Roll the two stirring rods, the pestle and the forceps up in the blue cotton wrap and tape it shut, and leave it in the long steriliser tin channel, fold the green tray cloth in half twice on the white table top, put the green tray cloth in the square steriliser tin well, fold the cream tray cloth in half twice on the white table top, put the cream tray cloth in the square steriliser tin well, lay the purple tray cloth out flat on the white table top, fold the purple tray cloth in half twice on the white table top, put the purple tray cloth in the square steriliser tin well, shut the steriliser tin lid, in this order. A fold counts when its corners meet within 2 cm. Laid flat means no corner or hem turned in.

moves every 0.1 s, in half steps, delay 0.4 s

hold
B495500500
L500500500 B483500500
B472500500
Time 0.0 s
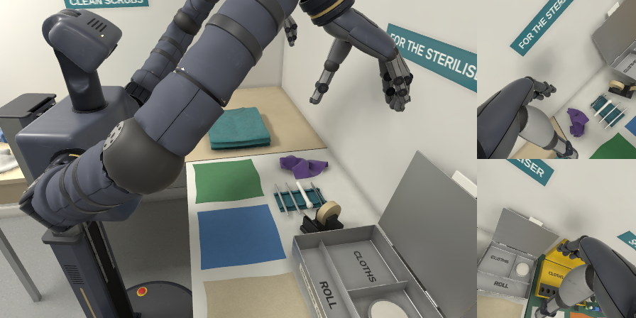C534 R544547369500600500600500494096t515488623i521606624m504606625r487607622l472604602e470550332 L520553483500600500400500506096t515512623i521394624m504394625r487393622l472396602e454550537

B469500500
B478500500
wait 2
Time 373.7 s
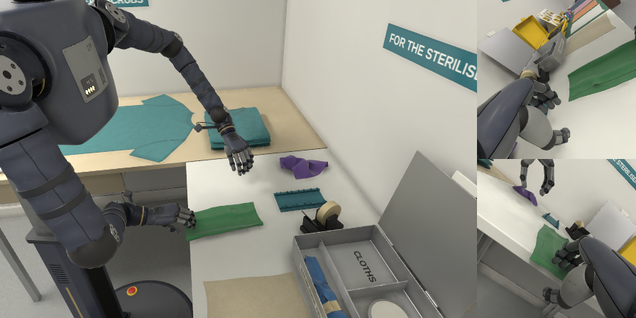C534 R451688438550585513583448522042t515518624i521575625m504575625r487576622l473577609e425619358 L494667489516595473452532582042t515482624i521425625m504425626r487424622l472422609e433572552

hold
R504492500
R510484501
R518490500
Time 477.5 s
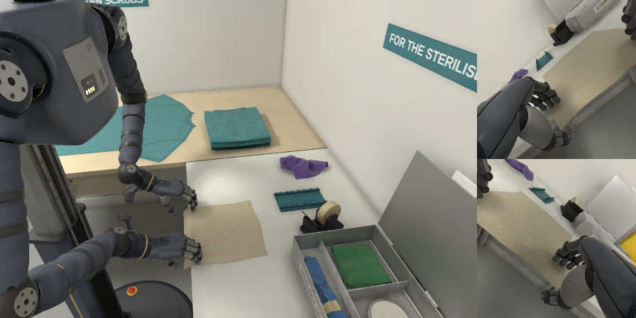C534 R458686402533594511589465530051t515514625i521579626m504580625r488580622l473582609e408608321 L449686454535594500406535498050t515486624i521421625m504421626r487420622l472419610e401611524

R498508500506500483500 L498508500500500484500
R498508500506500483500 L498508500500500484500
R498506498506500483500 L498506498500500482500
R500506500506500483500 L500506500500500482500
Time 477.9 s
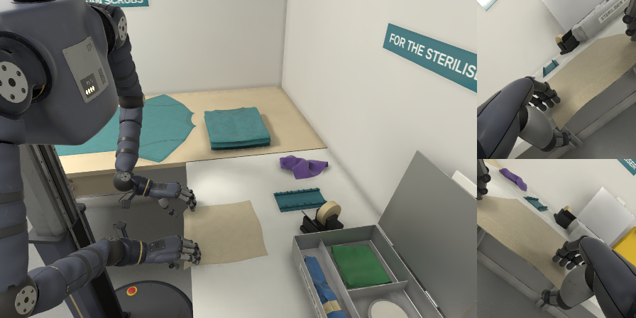C534 R458687402545588515583452529051t515514625i521579626m504580625r488580622l473582609e406610322 L449687454548588501412548499050t515486624i521421625m504421626r487420622l472419610e399613521

R511504505505500487500 L510506501501500488500
R521504508501500494500 L524504502501500494500
R527502507 L528502503
R525500507 L524500502
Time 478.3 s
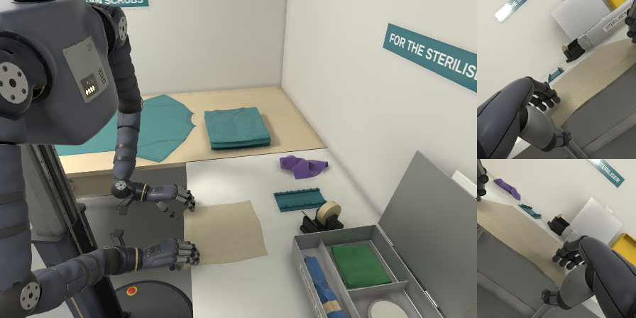C534 R458688402556580519576441526051t515514625i521579626m504580625r488580622l473582609e405612326 L449688454560580500420560499050t515486624i521421625m504421626r487420622l472419610e398615516

L514500501
R502500500
hold
R500500500
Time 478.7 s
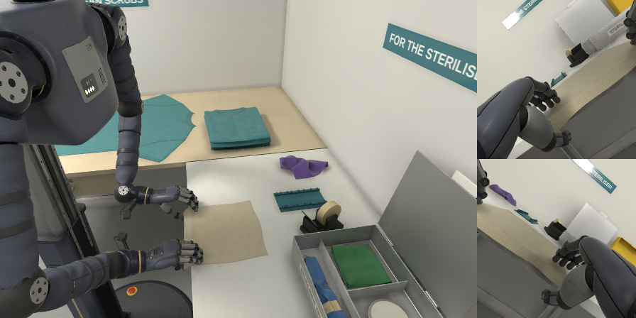C534 R461689404561576521572436525051t515514625i521579626m504580625r488580622l473582609e407614329 L453689454565576501424565499050t515486624i521421625m504421626r487420622l472419610e399616514

hold
hold
hold
R502500502
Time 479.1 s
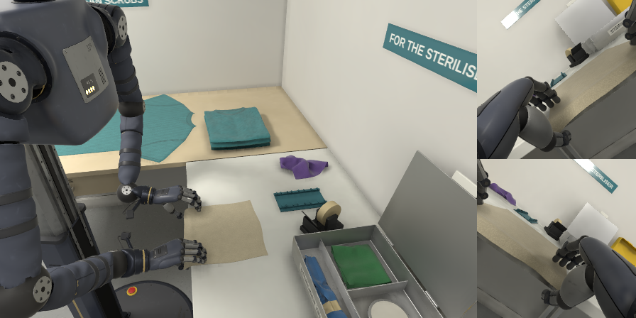C534 R463689404561577521572436525051t515514625i521579626m504580625r488580622l473582609e407614329 L455689454565576501424565499050t515486624i521421625m504421626r487420622l472419610e400616514

hold
R500500500
hold
hold
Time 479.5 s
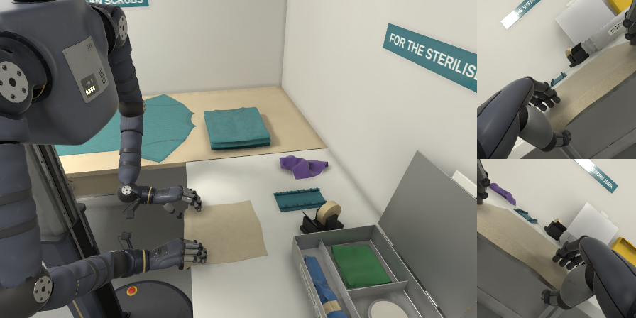C534 R463689404561577521572436525051t515514625i521579626m504580625r488580622l473582609e407614329 L455689454564576501424564499050t515486624i521421625m504421626r487420622l472419610e400616514

R498496498t500508500i500491500m500491500r500492500l500492500 L498494498t500492500i500508500m500509499r500509500l500507500
R494490499t500512500i500488500m500488500r500488500l500488500 L494490499t500488500i500512500m500512499r500512500l500511500
R494488499t500512500i500488500m500488500r500488500l500488500 L494488501t500488500i500512500m500512500r500512500l500511500
R494488499t500506500i500494500m500494500r500495500l500495500 L494488501t500491500i500504500m500504500r500506500l500504500
R496488498t500505500i500496500m500495500r500495500l500496500 L494488501t500498500i500504500m500504500r500504500l501505500
R496488498t500503499m500499499r500493500l500493500 L496490500t500497500i500503500
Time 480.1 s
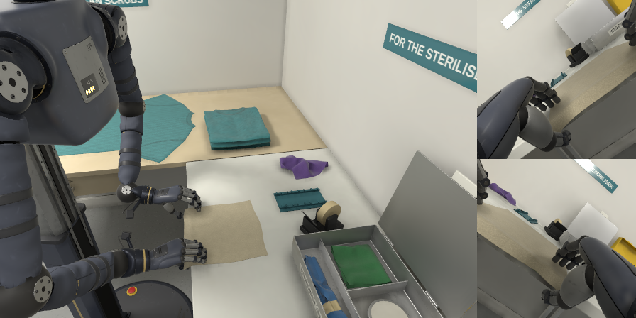C534 R463688404561577521572436525048t515515625i521578626m504578626r488579622l473580609e407614329 L454688454564576501424564499047t515485624i521422625m504422625r487422622l472420610e400616515

R496490500t500507498i500495499m500497499r500492500l500492500 L498490498t500499500i500502500m500501500r500505500l500506500
R498490500t499502500i500499500m500499500r500500499l500500499 L498488498t500493498i500503499m500502499l500505500
R498488498r500503500l500503500 L498488500t500499500i500501500m500500501l500503500
R498488498l500504500 L498488500t500496499i500502500m500501500r500502500l500502500
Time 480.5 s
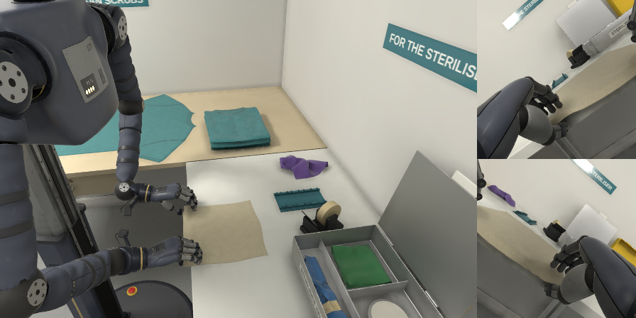C534 R462686404561577521572436525025t515526625i521566626m504566626r488567622l473569609e406613327 L453686454564576501424564499025t515472624i521433625m504433625r487434622l472430610e399615516

R500488500 L498488500t500495499i500503500m500501500e507498507
R502488500 L500490500t500502501i500499501m500501500r500496500l500496500
R504490502 L506490501i500498500
R508494501 L508492501
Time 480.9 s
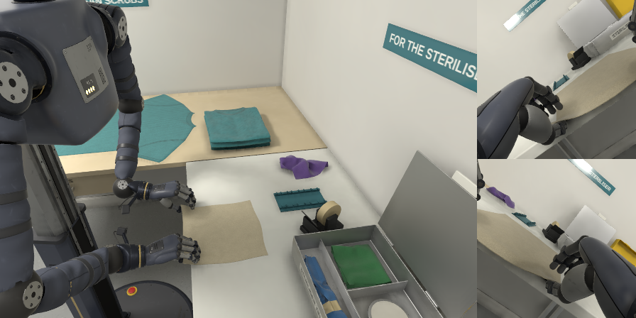C534 R461683404561577521572436525019t515530624i521563625m504564625r488563621l473565609e406612326 L452683454564576501424564499017t515468623i521436625m504436625r487438622l472437610e399615517

R506498501 L506496501
R502498500
hold
hold
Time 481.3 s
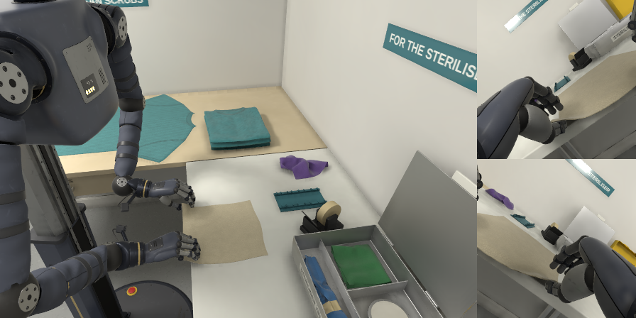C534 R462681404561577521572436525020t515529625i521564626m504564625r488565622l473567609e406611324 L453681454564577501423564499018t515469624i521436625m504436625r487436622l472434610e400614519

hold
hold
hold
R498500500
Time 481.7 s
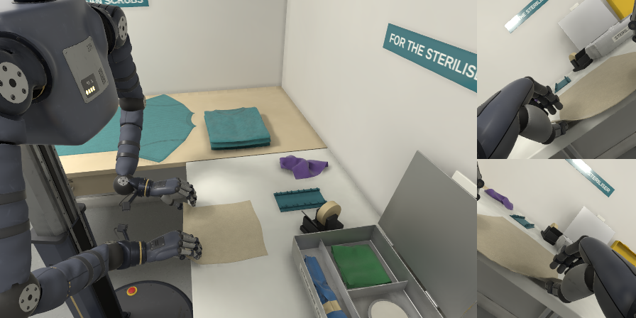C534 R462680404561577521572436525020t515529625i521564626m504564625r488565622l473567609e406611324 L454680454564576501424564499020t515471625i521435625m504436625r487435622l472433610e400614519

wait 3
Rt500507500i500494500m500495500r500495500l500495500 Lt500494500i500503501m500505500r500506500l500506500
hold
Rt500507500i500494500m500495500r500494500l500495500 Lt500494500i500505500m500505500r500506500l500506500
Rt500506500i500494500m500495500r500494500l500495500 Lt500494500i500507500m500505500r500506500l500506499
Rt500506500i500494500m500495500r500495500l500495500 Lt500495500i500507500m500505500r500506500l500506500
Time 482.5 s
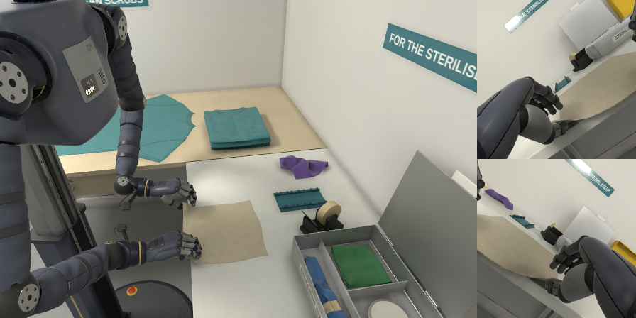C534 R462680404561577521572436525019t515530625i521564626m504564625r488565622l473566609e406611324 L453680454564576501424564499020t515471625i521435625m504436625r487435622l472433610e400614519

Rt500506500i500493500m500494500r500494500l500495500 Lt500495500i500506500m500505500r500506500l500506500
Rt500507500i500493499m500494500r500494500l500495500 Lt500494500i500507500m500506500r500506500l500505500
Rt500507499i500492498m500494499r500494500l500495500 Lt500494500i500507499m500505500r500506500l500506500
Rt500504498m501493499r500494500l500495500 Lt500494499i500507498m500506499r500505499l501505500
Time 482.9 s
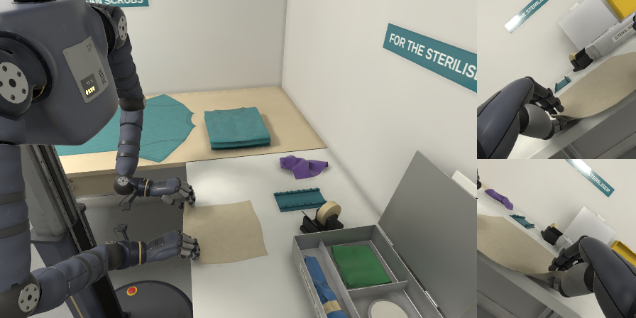C534 R462680404561577521572436525004t515538625i521556626m504557626r488557622l472560609e406611324 L453680454564576501424564499006t515463625i521442626m504443626r487443622l472441609e400614519

Rt500511497i499494498m501498499l500495500 Li500504499m500502499
Rt501516496i498493498m501498499 Lt501491497i499507498m500503499
Rt501519495i498493497 Lt501487495i499508497m500503498
Rm500497498
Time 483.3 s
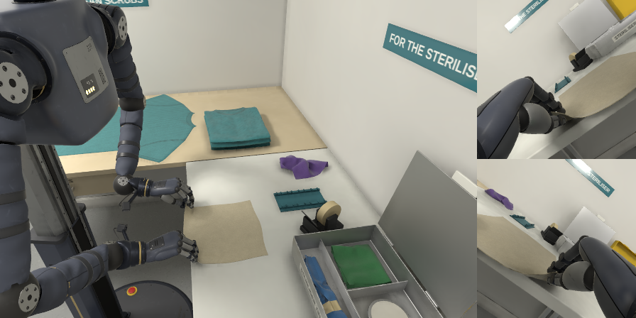C534 R462680404561577521572436525000t515539626i522552626m503551626r487550622l472553609e406611324 L453680454564576501424564499000t515460626i522447626m504448626r487451622l472448610e400614519

Rt502516495 Li499508497m501504498
hold
hold
hold
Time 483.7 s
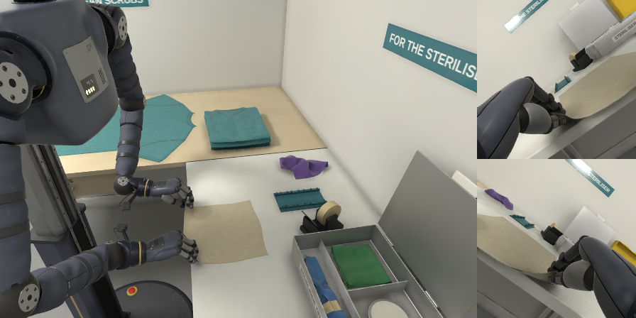C534 R462680404561577521572436525000t514541626i521554627m504552626r487547622l472549609e406611324 L453680454564576501424564499000t514460625i522448626m504449626r487452621l473451610e400614519

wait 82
R506486499 L504486502
R512472501500500502500 L510470503498500502500
R516460502498500504500e512486481 L515460505499500506500
R521454504497500508500 L519456504501500508500
R526456503497500510500 L525458505499500510500
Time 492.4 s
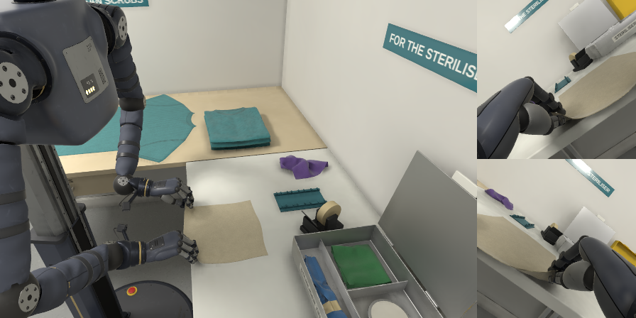C534 R462680404561577521572436525000t514542626i521554627m504552626r487547622l472549609e406611324 L454680454564576501424564499000t514460625i522448626m504450626r487452621l473451609e400614519

R531460505497500512500 L531460507499500512500
R531466505495500515500 L531464507498502516500
R533470505496498517500 L531470507498502516500
R531474505496498517500 L529474507498502516500
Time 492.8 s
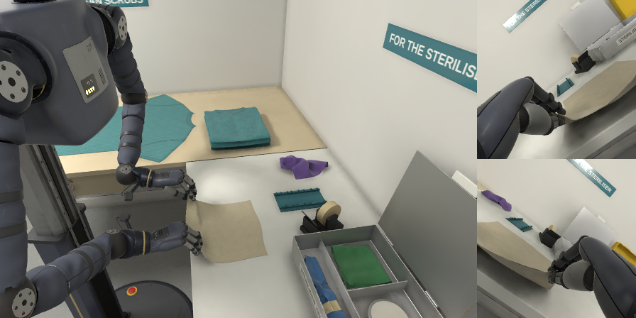C534 R466671404557580520575440526000t514542626i521554627m504552626r487547622l472549609e408608320 L457671455561580501420561499000t514460625i522448626m504450626r487452621l473451609e401611525

R529478505496500517500 L529478505498500516500
R527484505496500517500 L527484505498500516500
R527488505498500516500 L525490505498500516500
R526492503498500516500 L525492505498500516500
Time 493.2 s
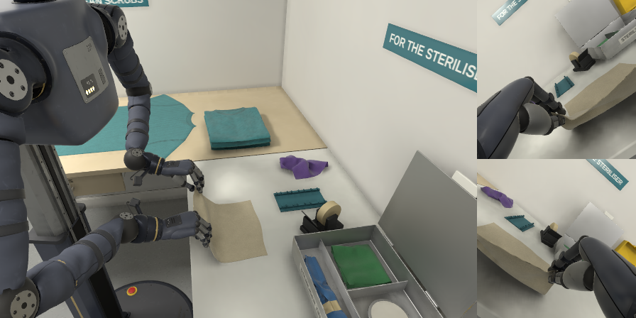C534 R473664405547586517582450528000t514542626i521554627m504552626r487547622l472549609e411605317 L463664456551586499414551499000t514460625i522448626m504450626r487453621l473451609e404607531

R524492504496500517500 L525492505498500516500
R525492505496500517500 L524494504498500516500e529490509
R525494505496500517500 L524494504498500516500
R526496503496502517500 L525494505498498518500t501488496
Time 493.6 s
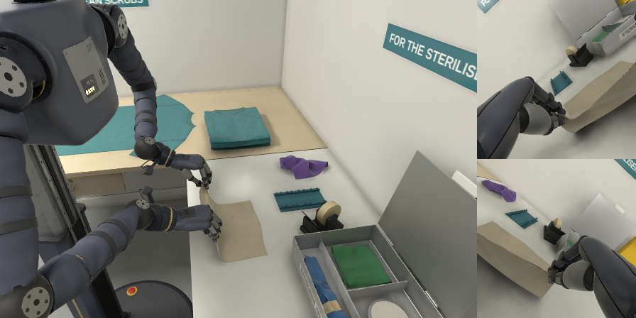C534 R478661406536592515587461529000t514542626i521554627m504552626r487547622l472549609e418604317 L469661457539592497408539498000t514459625i522448626m504450626r487453621l473451609e408604534

R526496503498502516500e543486508 L525496505498498518500
R527498505498500516500e543484510 L527498505498500516500
R527500505498500516500 L527500505498500516500
R529504505498502516500 L529504505496498517500
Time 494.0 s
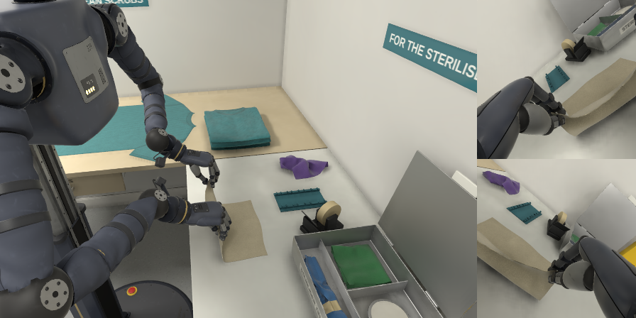C534 R484660407524596512592473530000t514542626i521554627m504552626r487547622l472549609e425602318 L474660458527596496404527497000t514459625i522448626m504450626r487453621l473451609e414602536

R529504505496502517500 L529506505496498517500
R529504505496502517500 L529504505498498516500
R529504505498502518500 L529504505498498516500
R529506505498502518500 L529506505496498517500
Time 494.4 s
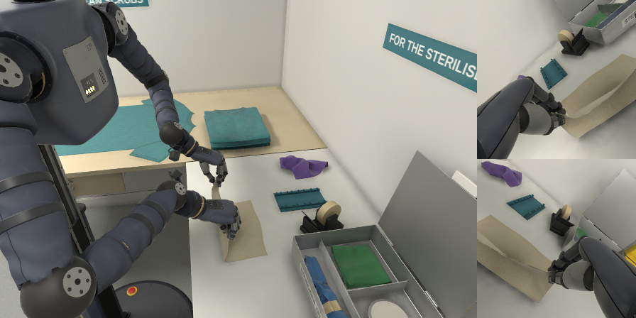C534 R489660408512599510594486529000t514542626i521554627m504552626r487547622l472549609e434599320 L479660459514599494401514496000t514459625i522448626m504450626r487453621l473451609e420600536

R529508505498502516500 L529508505496498517500
R529514505495502515500 L529512505498498516500
R527516505495502515500 L529516505500498516500
R527518505496502517500 L529518505500498516500
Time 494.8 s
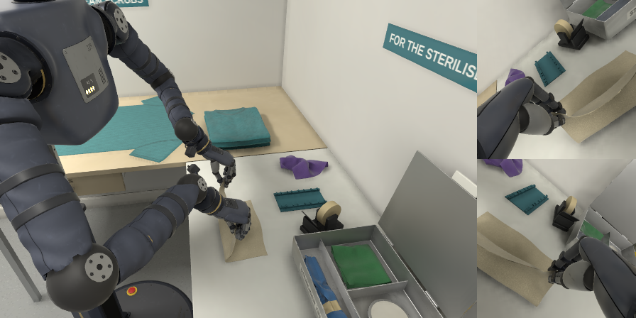C534 R495662409498600508596499528000t514542626i521554627m504552626r487547622l472549609e442597324 L485662460501600492400501494000t514459625i522448626m504450626r487453621l473451609e425599536

R529520505496502517500 L529520505498498516500
R529522505496502517500 L527522505498498516500
R527524505495502515500 L527524505498498516500
R525526505495502515500 L524526504498498516500
